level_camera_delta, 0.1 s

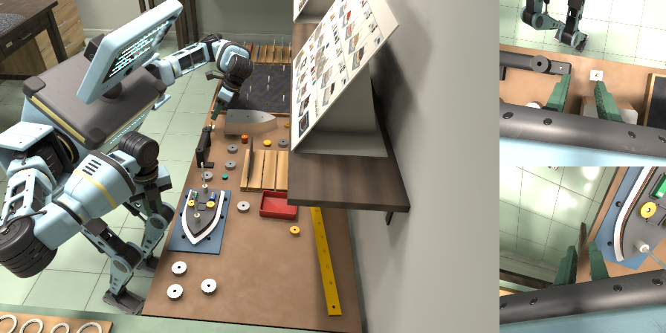R -266 752 710, -1 100 1, 88 0 48, 19. L -134 770 1213, -47 88 -5, 14 13 98, 38. Base. Camera 862, -1 65 76, 100 1 0

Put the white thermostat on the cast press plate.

R500500500 L482528524514487511500 B500500500
